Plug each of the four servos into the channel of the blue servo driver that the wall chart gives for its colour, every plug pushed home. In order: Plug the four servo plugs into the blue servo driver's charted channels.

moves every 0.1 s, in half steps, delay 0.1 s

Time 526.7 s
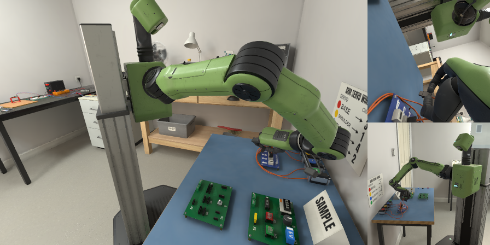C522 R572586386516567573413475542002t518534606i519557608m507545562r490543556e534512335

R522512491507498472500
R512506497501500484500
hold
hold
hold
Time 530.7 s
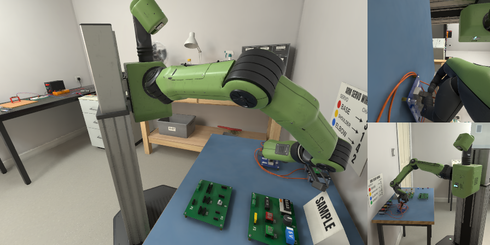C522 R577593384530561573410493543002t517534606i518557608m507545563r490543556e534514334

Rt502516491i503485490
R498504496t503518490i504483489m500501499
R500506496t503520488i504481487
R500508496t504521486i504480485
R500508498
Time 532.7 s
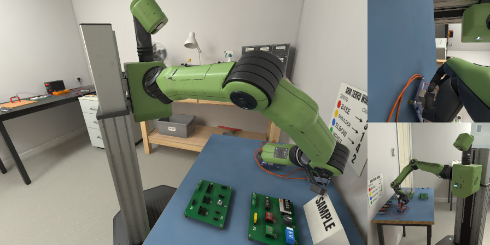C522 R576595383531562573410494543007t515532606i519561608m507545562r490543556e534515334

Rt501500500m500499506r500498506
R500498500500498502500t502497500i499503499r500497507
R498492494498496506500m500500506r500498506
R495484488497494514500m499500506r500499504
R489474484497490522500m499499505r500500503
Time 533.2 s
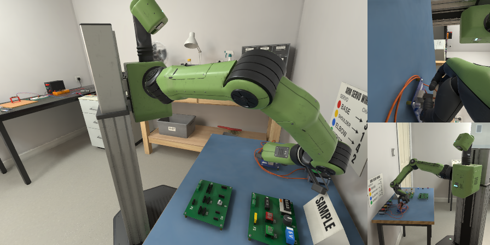C522 R575593382526564572409490541011t517529606i518565607m507544571r490540564e535514335

R481462483499488528500
R477438481507486528500
R475418483515486525500m500500501
R482426491515490517500
R488446499511494512500
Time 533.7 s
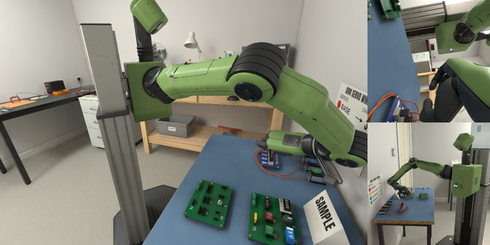C522 R570577378503562578410468529011t517529606i518565607m506543574r490540566e535511336

R492472500506496506500
hold
hold
hold
hold
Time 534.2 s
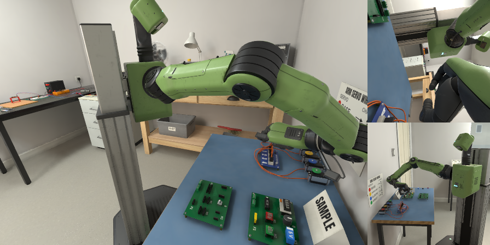C522 R568574378500560580410465527011t517529606i518565607m506543574r490540566e534511335

hold
hold
hold
hold
hold
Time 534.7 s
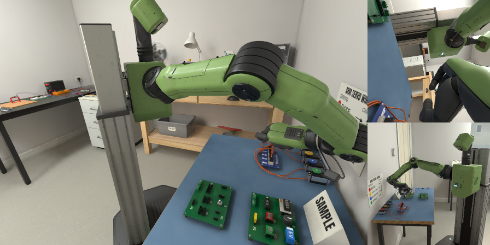C522 R568574378500560580410465527011t517529606i518565607m506543574r490540566e534511335

done
